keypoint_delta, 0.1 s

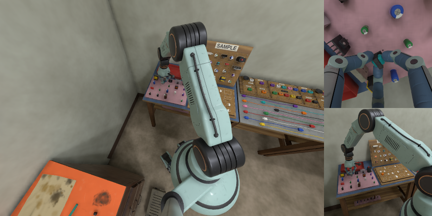R 13 675 627, 0 100 0, -97 0 -26, 16, tips 0 -16 146, 14 8 146, -13 8 146. Base. Head -32 61. Camera 728, 0 87 48, 100 0 0

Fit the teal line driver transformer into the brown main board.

R554486487486500496514500504t500509496i487493493m512494493 E500499
